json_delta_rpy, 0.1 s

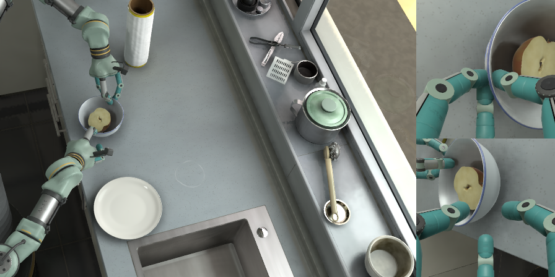R 359 352 81, -13 81 -58, 9 -57 -82, 38, tips 0 -27 146, 23 14 146, -23 14 146. L 325 523 55, 45 -34 -83, 23 -85 47, 0, tips 0 14 144, 6 1 145, -3 -2 145. Camera 827 -434 1738, -9 51 -86, 89 43 16

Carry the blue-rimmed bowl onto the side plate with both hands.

{"right": {"position": {"x": -4.8, "y": 5.1, "z": -5.2}, "rotation": {"roll": 0.0, "pitch": 0.0, "yaw": -1.0}, "grip": 0.22, "thumb": {"thumb_x": 0.0, "thumb_y": 3.6, "thumb_z": -1.3}, "index": {"index_x": -3.8, "index_y": -2.5, "index_z": -1.8}, "middle": {"middle_x": 3.8, "middle_y": -2.3, "middle_z": -1.8}}, "left": {"grip": 0.18}}
